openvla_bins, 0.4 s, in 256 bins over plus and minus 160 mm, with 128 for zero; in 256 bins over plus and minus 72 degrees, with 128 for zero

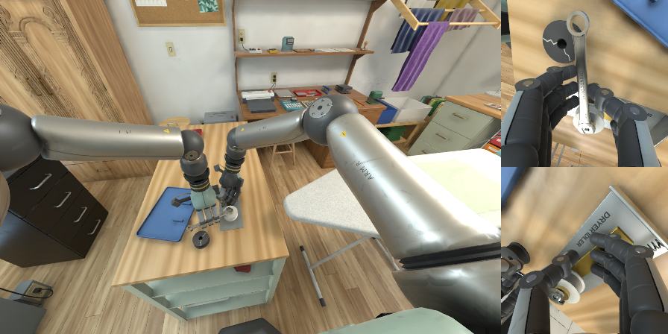R -102 142 713, -22 89 40, 56 -22 80, 13, tips 0 -17 145, 23 15 146, 0 15 146, -23 14 146. L -147 184 617, 6 84 54, -36 -49 80, 9, tips 0 12 144, 23 -17 147, 0 -14 148, -23 -12 147. Base. Head -11 42. Camera 608, 0 -75 -66

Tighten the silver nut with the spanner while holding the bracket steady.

128 128 128 128 128 128 81 128 128 128 128 128 128 128 128 128 128 129 127 125 121 137 127 141 139 0 128 128 128 128 129 127 128 128 128 128 128 128 128 128 128 128 128
